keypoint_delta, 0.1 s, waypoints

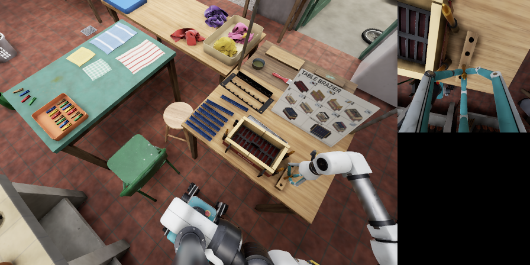R 472 876 143, 0 100 0, 58 0 -81, 8, tips 0 -9 199, 9 6 199, -10 6 199. Base. Camera 973, -1 91 41, 100 1 0

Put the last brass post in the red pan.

R500443500502499497497499504t500515494i481488491m519488491 B500500500
